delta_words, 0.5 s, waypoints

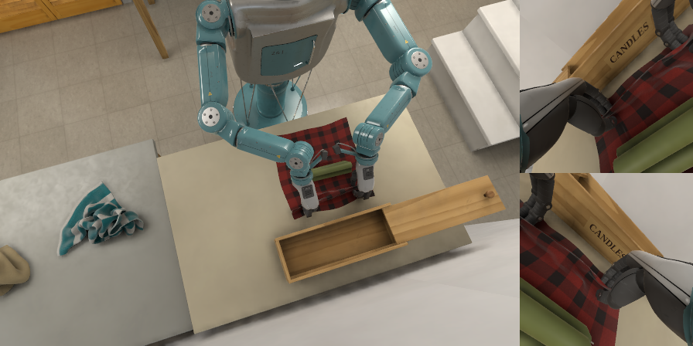R 153 959 163, 0 100 -1, 27 -1 -96, 13, tips 16 36 122, 21 62 124, 4 65 124. L 323 959 217, 0 100 -1, -26 1 96, 14, tips 16 -36 122, 21 -63 124, 4 -66 124. Base. Camera 1812, 0 96 27, 100 0 0

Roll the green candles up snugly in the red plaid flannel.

R left 2 up 1 away 7 tipaway 0 close 7t500504500i500497500m500496500 L left 1 away 7 tipaway 0 close 7t500497500i500504500m500504500 B500500500
